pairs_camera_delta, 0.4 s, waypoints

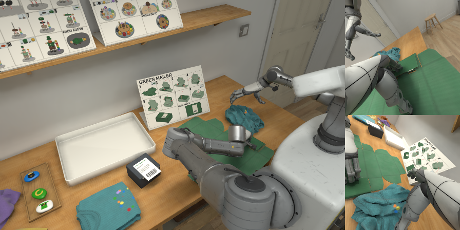R 432 -58 1392, 1 78 63, -99 -7 11, 104, tips 6 -39 114, 25 142 112, 6 143 112, -11 143 108. L 378 171 1283, 7 72 69, -56 60 -57, 104, tips 9 9 133, 25 -112 135, 6 -112 136, -11 -113 131. Base. Camera 1780, -2 -78 -62

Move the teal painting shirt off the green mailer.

R: position x=+4 y=+42 z=+36 rotation rx=-0.6 ry=-22.5 rz=-18.5 thumb thumb_x=+0 thumb_y=+0 thumb_z=+0 index index_x=+0 index_y=+0 index_z=+1 middle middle_x=+0 middle_y=+0 middle_z=+0 ring ring_x=+0 ring_y=+0 ring_z=+0 | L: position x=-1 y=+10 z=+10 rotation rx=+2.4 ry=+1.4 rz=-1.8 grip=-2 thumb thumb_x=+1 thumb_y=-3 thumb_z=+1 index index_x=+0 index_y=+0 index_z=+0 middle middle_x=+0 middle_y=+2 middle_z=+0 | base forward=+0 left=+0 turn_left=+0.0
